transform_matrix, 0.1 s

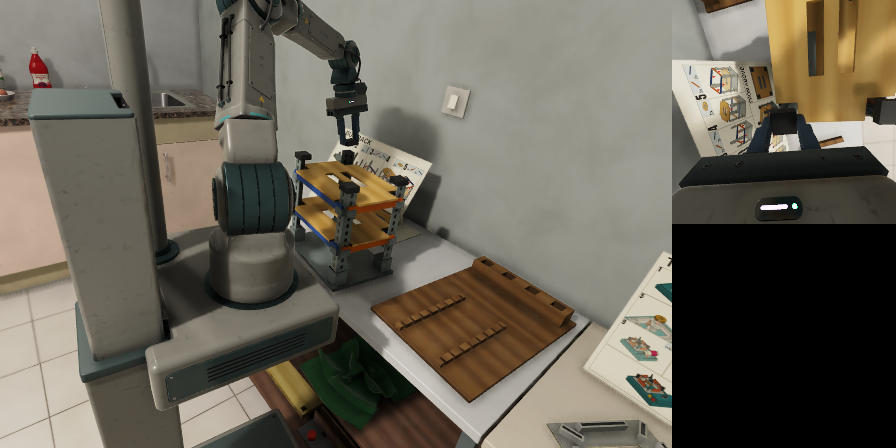R 496 352 318, 14 -15 -98, -99 1 -14, 34. Base. Camera -148 -513 604, 52 71 -47, 83 -54 11
matrix: -0.036 -0.989 0.141 0.496 -0.988 0.014 -0.153 0.352 0.149 -0.145 -0.978 0.318; gripper: 0.034
base: 0.000 0.000 0.000

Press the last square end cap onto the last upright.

matrix: -0.031 -0.989 0.141 0.494 -0.988 0.010 -0.152 0.353 0.149 -0.145 -0.978 0.312; gripper: 0.024
